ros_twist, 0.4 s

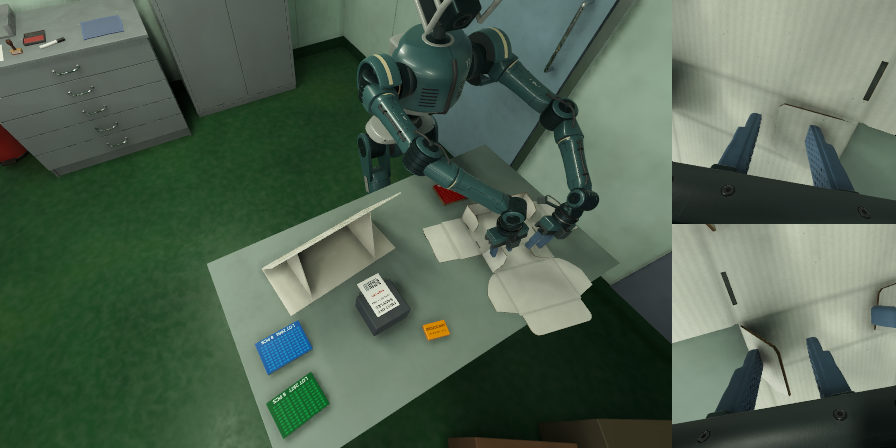R 604 -10 54, 16 18 -97, 13 97 20, 45. L 626 132 28, 7 -32 -94, 18 94 -30, 45. Base. Camera 852 -729 988, -50 24 -83, 41 91 1

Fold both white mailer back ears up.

right_twist: {linear: {x: 0.011, y: 0.067, z: -0.062}, angular: {x: 0.23, y: -0.03, z: 0.04}}
right_gripper: {position: 0.045}
left_twist: {linear: {x: 0.000, y: -0.001, z: 0.014}, angular: {x: 0.00, y: 0.00, z: 0.00}}
left_gripper: {position: 0.045}
cmd_vel: {linear: {x: 0.000, y: 0.000}, angular: {z: 0.000}}
